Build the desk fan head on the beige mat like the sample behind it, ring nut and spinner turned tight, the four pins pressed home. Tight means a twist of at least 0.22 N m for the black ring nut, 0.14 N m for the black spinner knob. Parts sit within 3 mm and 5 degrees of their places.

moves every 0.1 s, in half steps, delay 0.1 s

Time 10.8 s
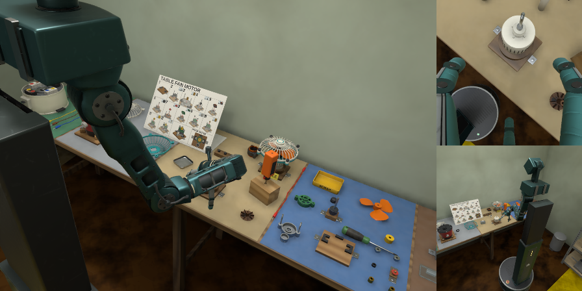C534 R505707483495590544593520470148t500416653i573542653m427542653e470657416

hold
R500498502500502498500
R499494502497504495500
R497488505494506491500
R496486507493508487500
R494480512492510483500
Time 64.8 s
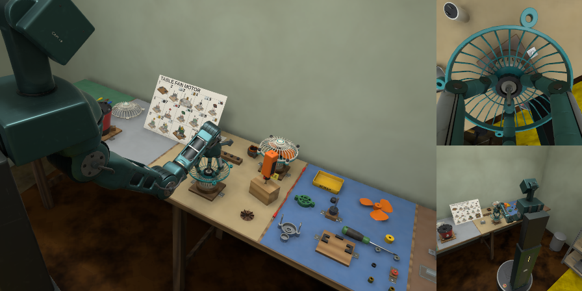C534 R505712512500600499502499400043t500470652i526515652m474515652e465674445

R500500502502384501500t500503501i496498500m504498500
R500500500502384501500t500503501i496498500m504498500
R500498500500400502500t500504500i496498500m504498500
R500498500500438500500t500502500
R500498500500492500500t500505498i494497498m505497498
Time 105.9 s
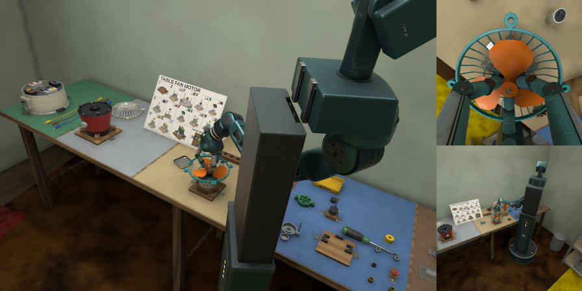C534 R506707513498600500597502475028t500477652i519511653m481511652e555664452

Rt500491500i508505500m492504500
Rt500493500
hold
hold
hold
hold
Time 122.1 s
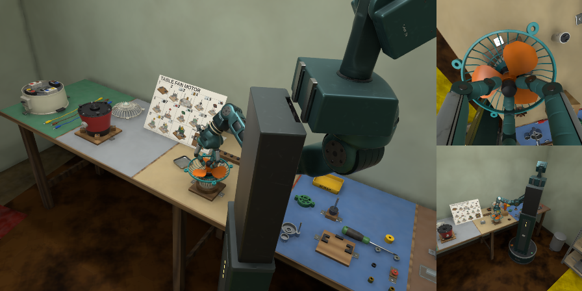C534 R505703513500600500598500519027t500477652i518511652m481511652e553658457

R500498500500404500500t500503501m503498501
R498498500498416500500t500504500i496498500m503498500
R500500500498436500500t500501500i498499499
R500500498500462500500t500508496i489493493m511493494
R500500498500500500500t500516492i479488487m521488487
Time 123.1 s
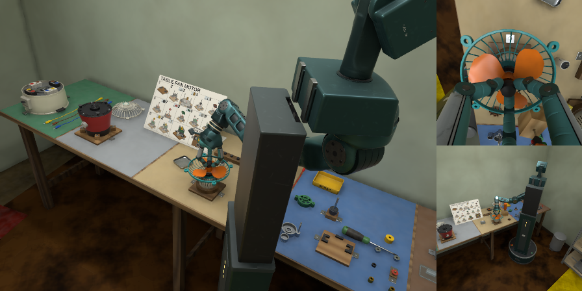C534 R506703513501600499589500545018t500481651i514508652m485509651e551648464

R500498498502614500500m523487485
R500498498502614501500t500519490i476486484m524486484
R498498499500614502500
R498498500500594502500t500511495i486492492m514492492
R498498500500552500500t500501500i499499500m501499500
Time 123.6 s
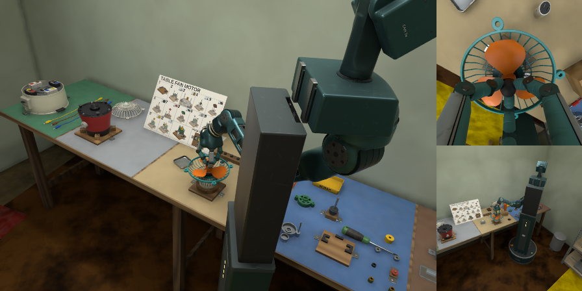C534 R506703513500600499586500449018t500481651i514508652m485509651e554664451

R498498500502498500500t500499500i501500500m499500500
R498500500500442498500t500498500i501500500m499501500
R500500502500404498500t500498499i501500499m499501499
R500500502500388500500t500498500i501501499m498501500
R500500500498386500500t500496500i505503499m495503500
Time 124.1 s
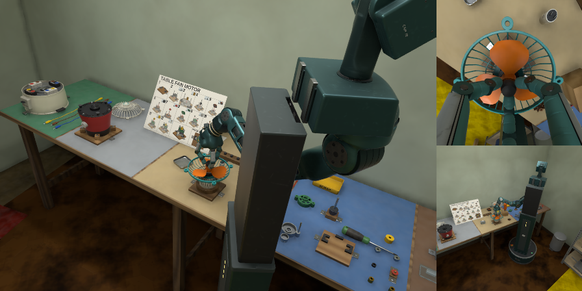C534 R506703513501600500598499480024t500478652i517510652m483510652e554662452

R500500500498388500500t500496500i505503500m495503500
R500498500499394502500t500503501i497498501m503498501
R500500500500406502500t500503501i497498501m503498501
R500500502500416500500t500504500i496498500m504498500
R500500500500438500500t500505500i497498500m504498500
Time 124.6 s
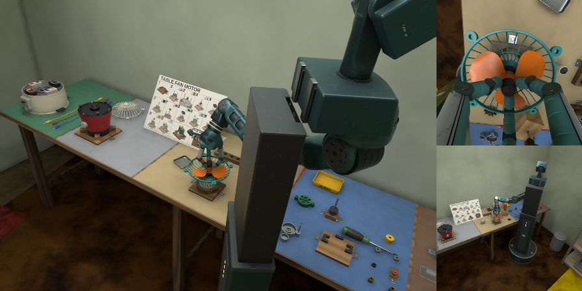C534 R506703513500600500575500567025t500478653i518510653m482510653e550646465

R500498498500466500500t500506498i493496497m508495497
R500500498500504500500t500512494i485491491m516491491
R500500500500542500500t500514492i481489488m519489488
R500498500500566500500
R500498498500582500500t500514493m519489488
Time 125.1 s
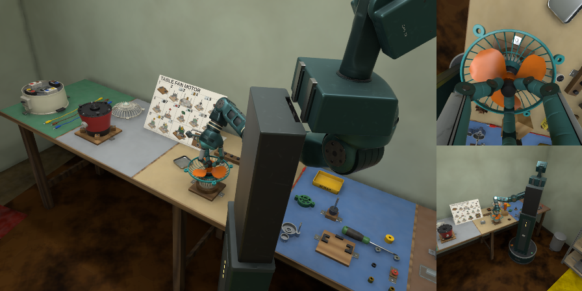C534 R506703513500600500573500569019t500481651i515508651m485509652e548641467

R500498498500598500500
R500498498500608500500
R500498498500612500500t500517492i480488488m521488487
R500498498502614500500t500518490i477487485m523486484
R498498500502614500500t500519490i476486484m524486483
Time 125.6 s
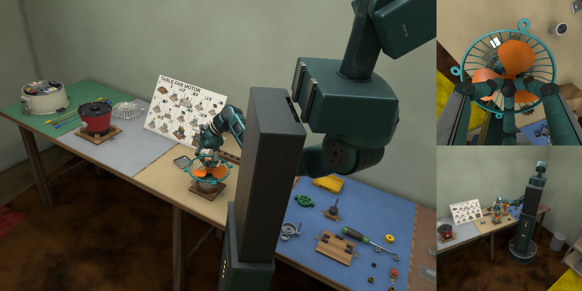C534 R506703513501600499599499485019t500481651i514508651m485509652e554659456

R498496500502590501500t500510495i488493493m513493493
R498496500500548502500t500500501i500500501m500500501
R498498500500492500500t500499500i501501500m499500500
R500498500500436498500t500498500i501501500m499501500
R500500500500400500500t500498499i501501499m499501499
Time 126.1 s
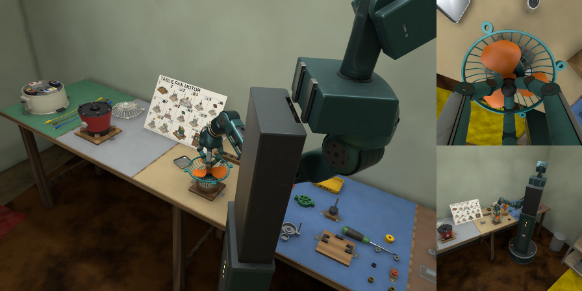C534 R505703513500600500584500446023t500480652i517510652m483510653e553665449

R500500502500388500500t500498499i501501499m498501499
R500500500498388500500t500497500i503502499m497502500
R500500500498388500500i502501500
R500498500499394502500t500502501i498499501m503498501
R500498500500406502500i498499501m503498500
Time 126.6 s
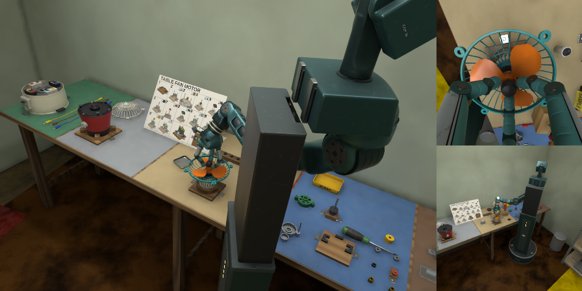C534 R506703513501600500591499541029t500476652i519511651m480511652e552654460

R499500502500418500500t500504501i497498501m504498500
R500500500500442500500t500504500i497498500m503498500
R500498498t500502499i498499499m503498499
R500500498500494500500t500508496i489494494m513493493
Rt500513493i482490489m519489488
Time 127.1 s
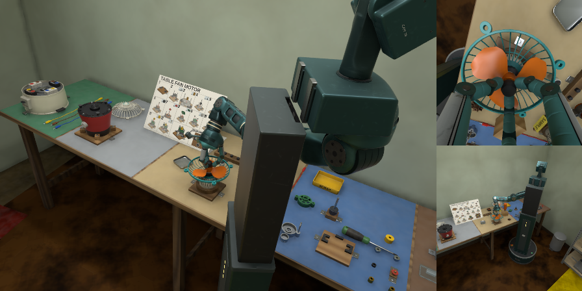C534 R505703513500600500560500580022t500480652i516509652m483510653e547637469

Rt500514493i482490489m520489488
R500498498500502500500t500514493i481489489m520489488
R500498498500524500500
R500498498500554500500t500515493i481489489m520489488
R500498498500574500500t500517491i478488486m523487485
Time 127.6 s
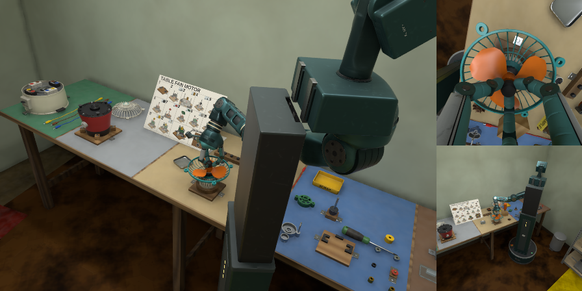C534 R506703513500600500568500573019t500481651i515508651m485509652e548639468

R500498498500590500500t500518491i477487485m524486484
R500498498500602500500t500519490m525486483
R500498498500610500500
R500498498500612500500
R498498500502612500500
